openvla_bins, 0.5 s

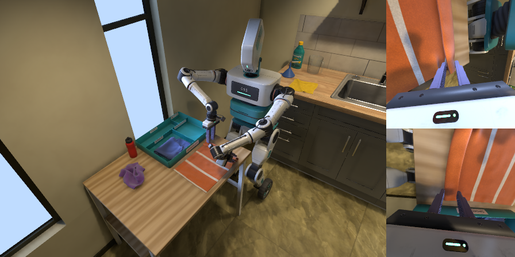R 121 76 1620, 0 83 55, -66 42 -62, 39. L 261 192 1512, 50 23 83, 43 -91 -1, 28. Base. Camera 1132, -7 -78 -62

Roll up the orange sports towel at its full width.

126 125 132 123 126 131 78 119 119 114 85 108 160 77 128 128 128
